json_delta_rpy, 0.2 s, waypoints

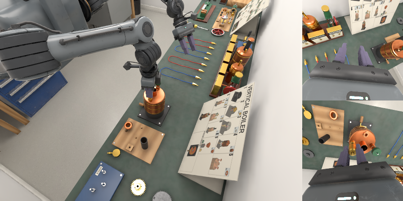R 493 -8 227, 0 0 -100, -32 95 0, 24. L 565 306 257, 61 -35 -71, -50 -87 0, 38. Base. Camera 701 -378 779, -27 50 -82, 89 45 -2

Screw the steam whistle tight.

{"right": {"position": {"x": 0.4, "y": -0.7, "z": 0.0}, "rotation": {"roll": -0.4, "pitch": -0.3, "yaw": -0.5}, "grip": 0.37}, "left": {"position": {"x": 0.2, "y": -0.2, "z": 0.1}}, "base": {"forward": 0.0, "left": -0.1, "turn_left": 0.0}}
